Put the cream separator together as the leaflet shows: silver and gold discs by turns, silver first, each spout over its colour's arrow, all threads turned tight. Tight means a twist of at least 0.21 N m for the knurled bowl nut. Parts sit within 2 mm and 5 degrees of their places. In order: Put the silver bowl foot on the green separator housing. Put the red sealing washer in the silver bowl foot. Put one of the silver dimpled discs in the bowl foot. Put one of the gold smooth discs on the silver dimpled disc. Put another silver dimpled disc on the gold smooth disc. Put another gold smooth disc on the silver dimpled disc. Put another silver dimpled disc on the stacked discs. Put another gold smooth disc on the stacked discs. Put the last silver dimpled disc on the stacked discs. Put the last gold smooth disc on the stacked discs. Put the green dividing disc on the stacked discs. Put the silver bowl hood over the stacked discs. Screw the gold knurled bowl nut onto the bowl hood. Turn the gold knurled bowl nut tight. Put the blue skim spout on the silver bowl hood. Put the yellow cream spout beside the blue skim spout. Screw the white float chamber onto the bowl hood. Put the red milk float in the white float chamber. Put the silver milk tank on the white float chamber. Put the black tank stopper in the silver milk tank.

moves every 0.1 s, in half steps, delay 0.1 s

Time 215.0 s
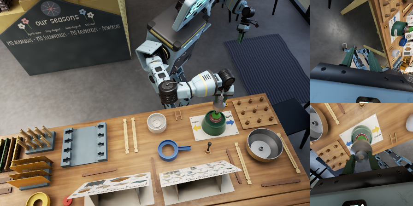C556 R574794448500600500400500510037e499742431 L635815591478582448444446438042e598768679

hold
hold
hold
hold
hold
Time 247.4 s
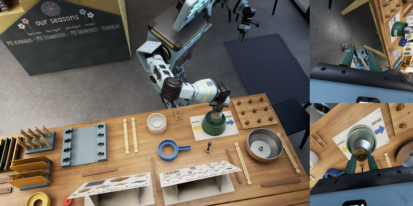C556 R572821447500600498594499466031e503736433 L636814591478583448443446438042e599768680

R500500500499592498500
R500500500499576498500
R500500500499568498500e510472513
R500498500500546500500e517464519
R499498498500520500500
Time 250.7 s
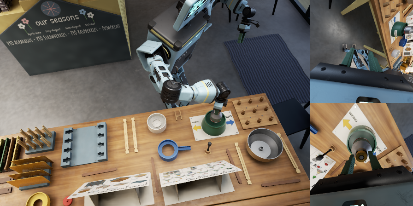C556 R572820448500600499526501597041e501742431 L636814591478583448443446438042e599768680

R500500500498390501500
R500500500501390502500e499506498
R500500500501388502500
R501500502501388502500
R500500500499390503500e499506498
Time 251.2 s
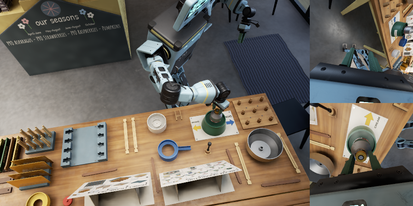C556 R572820448500600499422501563041e500745430 L636814591478583448443446438042e599768680

R500500500498390501500
R500500500500388500500
R500500500501390502500e497504499
R500500500499390503500
R503498501499390503500
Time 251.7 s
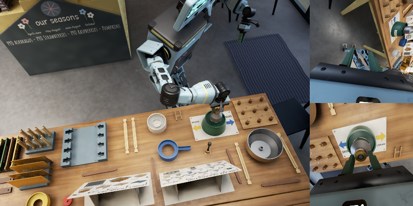C556 R572820448500600499406500465041e500746430 L636814591478582448443446438042e599768680

R500502500501388502500
R499500498501390502500e497504499
R499500498499390503500
R501498502498402501500
R501502502500444500500
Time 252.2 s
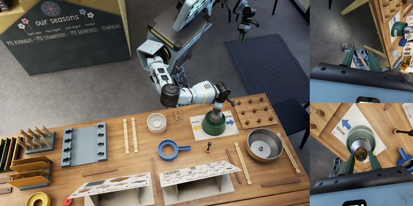C556 R572820447500600498483498402041e500749430 L636814591478583448443446438042e599768680

hold
hold
hold
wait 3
R500502500
hold
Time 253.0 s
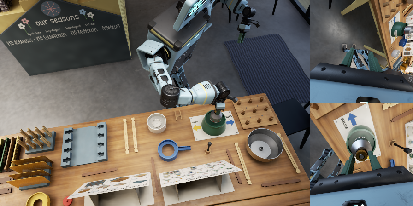C556 R573820448500600498498499400041e499749430 L636814591478583448443446438042e599768680

hold
hold
R500500500500500500485
hold
hold
hold
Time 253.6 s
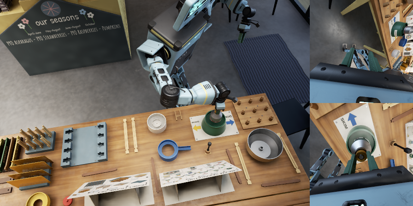C556 R573821448500600499498499400031e499749430 L636814591478583448443446438042e599768680

R500500500500514500500
R500500500500554500500e501490502
R500500500500592500500
R500500500499608498500
R500500500499610498500e498490501
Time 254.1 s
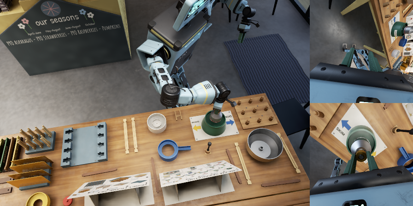C556 R573821448500600498443499418031e500748430 L636814591478583448443446438042e599768680

R499500498501612497500
R500500500502612499500
R500500500500610500500
R498500501499610498500e503488503
R498500501499612498500
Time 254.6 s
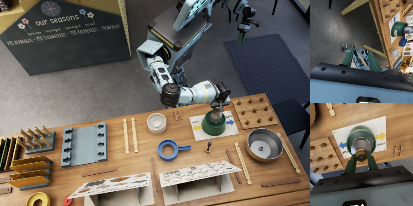C556 R573821448500600499400500508031e500746430 L636814591478583448443446438042e599768680

R498500501499612498500
R499500498501610497500e501492502
R499500498501610497500
R498500501499612498500
R498500501500612500500e503490503
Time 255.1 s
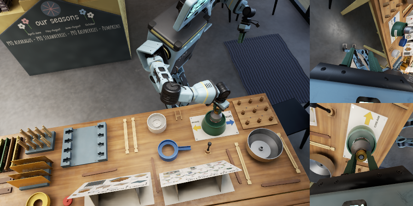C556 R573821448500600499457501590031e500744431 L636814591478583448443446438042e599768680

R498500501500610500500
R498500501499610498500
R498500501499610498500e504486505
R500500500500610500500
R500500500500612500500
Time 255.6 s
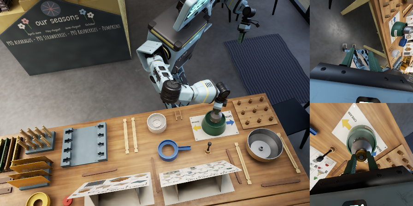C556 R573821448501600499547501588031e501742431 L636814591478582448443446438042e599768680

R498500501500612500500
R498500501499610498500e502482506
R498500501500610500500
R500500500500612500500
R500500500500612500500
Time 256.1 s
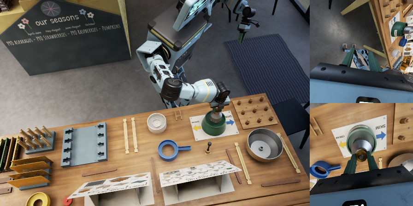C556 R573821448500600499600500503031e502738433 L636814591478583448443446438042e599768680

R500500500502610499500e505484507
R500500500501604497500
R500500500499586498500
R500500500500568500500
R500500500500560500500e508480509
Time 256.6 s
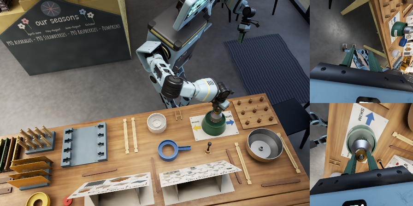C556 R572821448500600499558499419031e503735434 L636814591478583448443446438042e599768680

R500498500500546500500e515460520
R500498500498522501500
hold
hold
hold
hold
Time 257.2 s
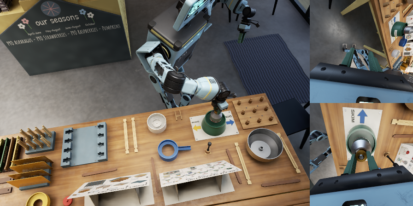C556 R572821448500600499540499409031e506730437 L636814591478583448443446438042e599768680

hold
R499498498
R499496498
hold
hold
R500496500499500498510
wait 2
R498502501
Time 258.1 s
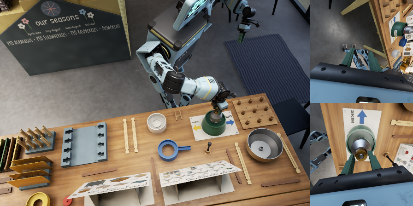C556 R572820447501600499540498409041e505730437 L636814591478583448443446438042e599768680

R500502500501476502500
R500502500501432502500
R500502500499400503500e488534483
R500500500498390501500
R500500500500390500500
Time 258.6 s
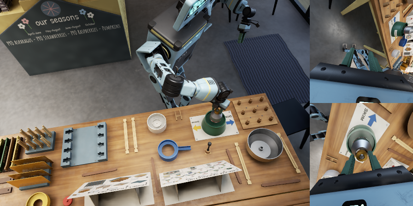C556 R572821447500600499587499452041e503736434 L636814591478583448444446438042e599768680

R500498500501390502500
R500502500499390503500
R500502500498388501500e497508497
R500500500500388500500
R500500500501390502500
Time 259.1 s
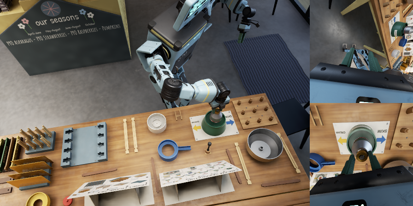C556 R572820447500600498591500542041e502739432 L636814591478582448443446438042e599768680

R500502500499390503500
R500498500500390500500e497506497
R498500501501390502500
R500500500499390503500
R500500500501388502500
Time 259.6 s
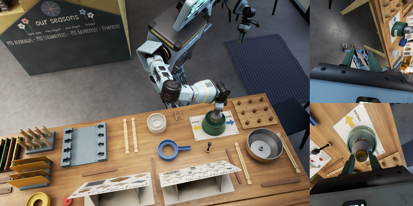C556 R572821447500600498499502600041e501742431 L636814591478583448443446438042e599768680

R500500500501388502500e497508497
R500500500500390500500
R501500502500390500500
R500500500499390503500e497504499
R500500500499390503500
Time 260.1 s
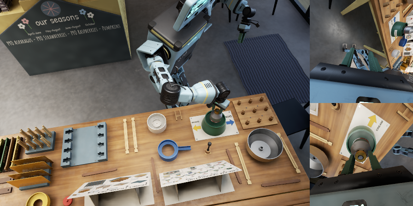C556 R572821448500600498413501549041e500745430 L636814591478582448443446438042e599768680

R502500499501390502500
R500502500501390502500
R500498500500390500500e497502499
R500500500500388500500
R500500500499388503500
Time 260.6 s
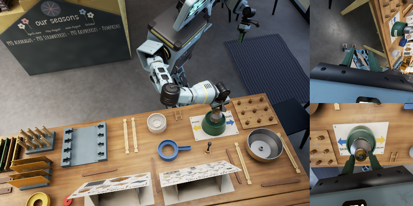C556 R572820447501600499414500449041e500747430 L636814591478583448443446438042e599768680

R500500500499390503500
R500500500501390502500e500502500
R500500500501388502500
R500500500498414501500
R500502500498458501500
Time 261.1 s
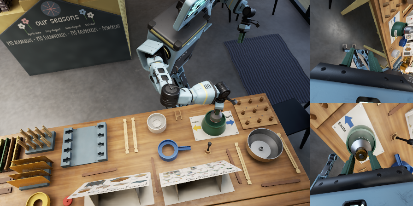C556 R572820448500600499488499401041e500748430 L636814591478583448443446438042e599768680

hold
hold
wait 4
R500502500
hold
hold
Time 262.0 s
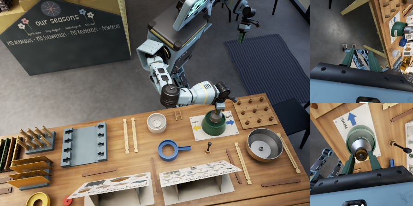C556 R572821447500600498498498400041e500749430 L636814591478583448443446438042e599768680

hold
R500500500502500499486
hold
R500500500500500500500
hold
R500500500500524500500
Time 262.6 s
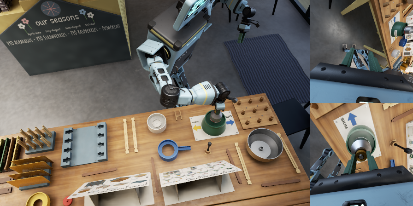C556 R572821447500600499498499400031e499749430 L636814591478583448443446438042e599768680

R500500500500570500500e503492501
R500500500499600498500
R500500500499608498500
R500500500499610498500e501492502
R499500498499612498500
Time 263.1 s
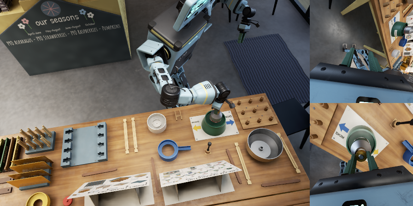C556 R572821448500600499430499428031e500747430 L636814591478583448443446438042e599768680

R499500498499612498500
R499500498500610500500e501490502
R499500498500610500500
R498500501499612498500
R497500499499612498500e501490502
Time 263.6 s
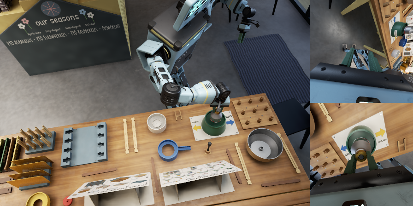C556 R573821448500600499403500524031e500746430 L636814591478583448444446438042e599768680

R497500499501612497500
R498500501499612498500
R498500501499610498500e502486504
R500500500499610498500
R500500500500610500500
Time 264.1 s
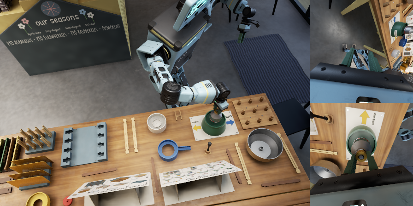C556 R573821448500600499473502596031e501743431 L636814591478582448443446438042e599768680

R500500500500496500500 L500500500
hold
hold
hold
hold
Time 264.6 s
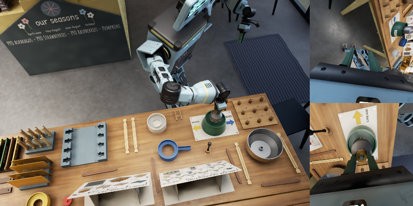C556 R572821447500600499481501598031e501744431 L636814591478583448443446438042e599768680

R500500500500500500490
hold
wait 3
R500500500500504500500e501492502
R500500500500514500500
R500500500500520500500
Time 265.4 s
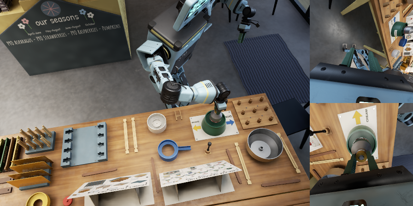C556 R572821447500600499486501599031e501743431 L636814591478583448443446438042e599768680

R500500500500520500500
R500500500499518498500
R500500500499520498500
R500500500500520500500
R500500500500520500500
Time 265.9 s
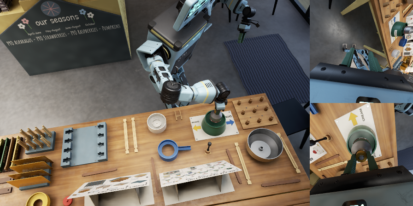C556 R572821447500600499504501600031e501743431 L636814591478583448443446438042e599768680

R500500500500520500500
R500500500500500500500
hold
hold
hold
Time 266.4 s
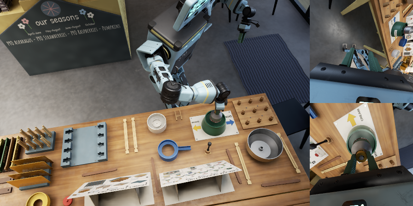C556 R573821447500600499508501600031e501743431 L636814591478583448443446438042e599768680

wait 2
R500500500500508500500
R500500500500514500500
R500500500500516500500
R500500500500518500500
R500500500500520500500
R500500500500518500500
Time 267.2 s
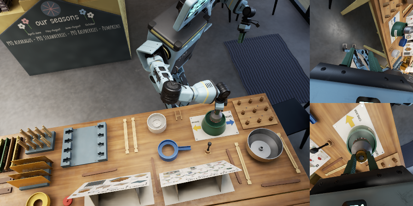C556 R572821447500600499519501598031e501743431 L636814591478583448443446438042e599768680

R500500500500512500500
hold
hold
R500500500499504498500
R500500500499510498500
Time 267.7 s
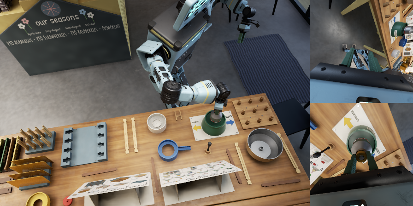C556 R572821447500600499528501596030e501743431 L636814591478583448443446438042e599768680

R500500500500512500500
R500500500498512501500
hold
R500500500500504500500
hold
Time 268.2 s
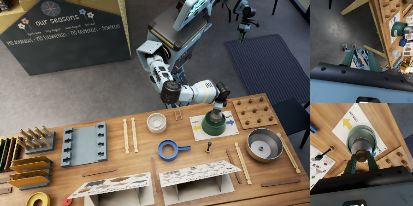C556 R573821447501600499534501594030e501743431 L636814591478583448443446438042e599768680

hold
R500500500500510500500
R500500500500514500500
R500500500500510500500
hold
hold
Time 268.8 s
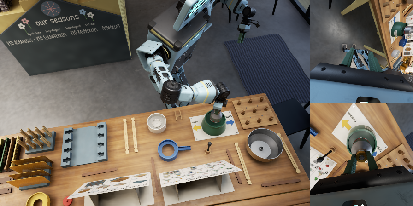C556 R572821447500600499540501592030e501743431 L636814591478583448443446438042e599768680

R500500500500488500500
R500500500500474500500
R500500500500478500500
hold
hold
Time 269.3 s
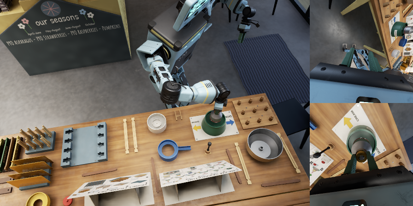C556 R572821447501600499527501596030e501743431 L636814591478583448443446438042e599768680

R500500500500500500518
hold
hold
hold
R500496500e503490503
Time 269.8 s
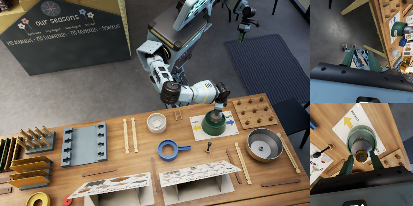C556 R572821447501600499527501596048e501743431 L636814591478583448443446438042e599768680

R500484500
R500466500
R493442494
R480432485500496500497
R457462466500488500500
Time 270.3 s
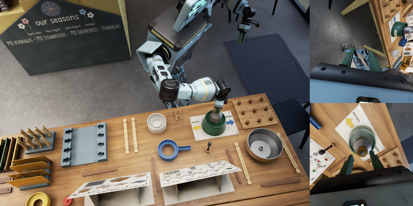C556 R572812447501600499527501596048e499739431 L636814591478582448443446438042e599768680

R434504448501480502496
R423530437501478502500
R421538438500480500500e422526490
R424540439500480500500e424522496
R424538441498480501496
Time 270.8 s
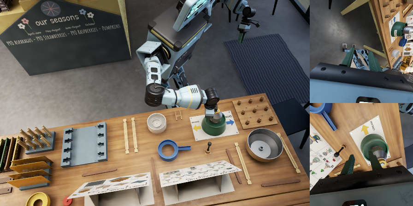C556 R553815432501600499510501600042e480742428 L636814591478582448443446438042e599768680

R424540441499480503500
R424540439501480502497
R423538437500480500500
R424540439500480500500
R424538441500480500500
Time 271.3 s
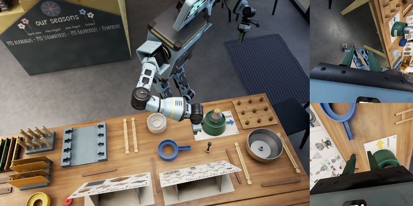C556 R533826415500600500490501600035e461750429 L636814591478582448443446438042e599768680

R424538441501480502495
R424538439498480501500
R424538439498480501500
R424538439500480500500
R424540441501480502496
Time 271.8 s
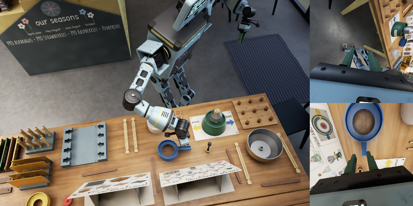C556 R510837396500600500470500595030e447758433 L636814591478582448443446438042e599768680

R431542447500480500500
R443544455498484501500
R464540472498490501500
R486534488
R497518497
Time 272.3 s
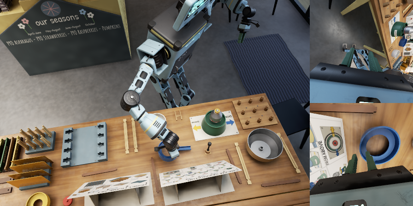C556 R498848386500600500459500591026e446761433 L636814591478583448443446438042e599768680

R500506500
hold
hold
R504510498
R508520499
R508530499
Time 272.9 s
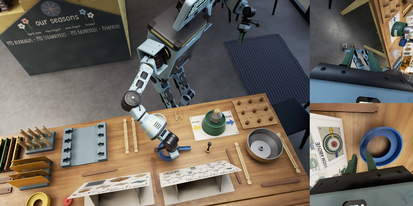C556 R498850386500600500459500591026e446762433 L636814591478583448443446438042e599768680

R506532499
R502528499
R500522500
R500512500
R500504500
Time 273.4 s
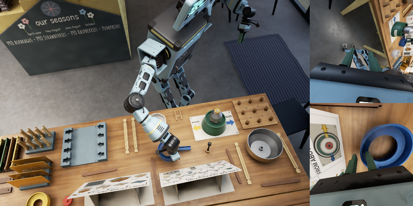C556 R500858386500600500459500591026e451764431 L636814591478583448443446438042e599768680

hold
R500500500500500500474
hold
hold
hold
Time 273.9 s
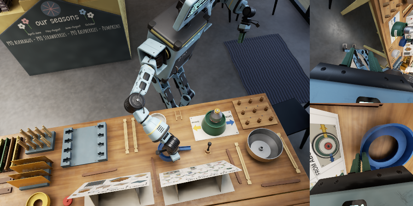C556 R500858386500600500459500591004e451764431 L636814591478583448443446438042e599768680

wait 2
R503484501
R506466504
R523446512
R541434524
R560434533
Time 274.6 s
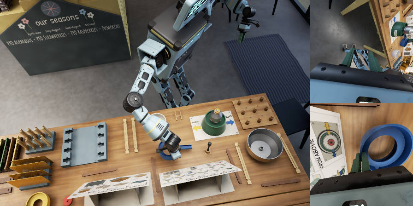C556 R502851387500600499459501591007e448762432 L636814591478583448443446438042e599768680

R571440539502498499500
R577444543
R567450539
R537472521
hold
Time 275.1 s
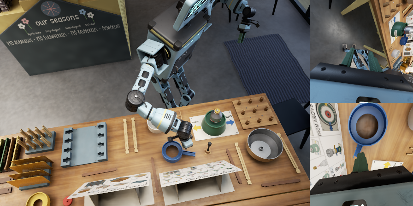C556 R521834398501600500458501591000e453758430 L636814591478583448444446438042e599768680

hold
R500500500500500500520
hold
hold
hold
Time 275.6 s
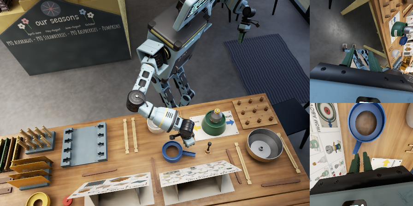C556 R521834398500600500458500591020e453758430 L636814591478583448443446438042e599768680

R497502499
R492508491500494500500
R482516479500488500504
R469528468500482500500
R458538457500476500504
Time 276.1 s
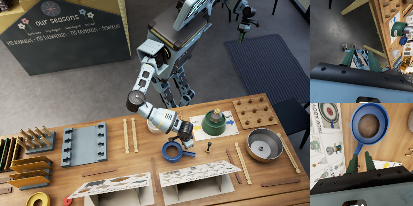C556 R518836395500600500452500588024e453759430 L636814591478583448443446438042e599768680

R457546455500474500500
R464548461500476500500
R477542477500484500500
R492532491
R499516498498500501500
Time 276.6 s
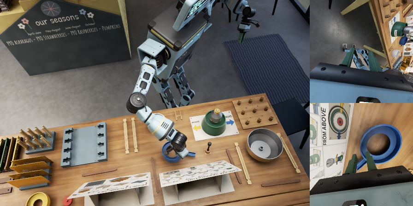C556 R509848386500600501437500577026e453762430 L636814591478583448443446438042e599768680

R500504500
hold
hold
R500512500
R502522499
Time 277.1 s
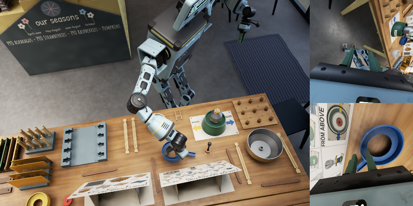C556 R509850386500600500437500578026e454763430 L636814591478583448443446438042e599768680

R500530500502498499500
R499530498
R500528500500500500500
R502522499
hold
